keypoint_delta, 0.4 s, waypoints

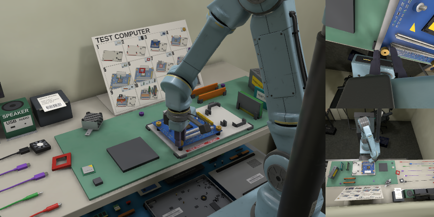R 36 571 784, 0 100 0, 48 0 88, 22. Base. Camera 625, -1 50 86, 100 2 0

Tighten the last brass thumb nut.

R510500499536500499465500503
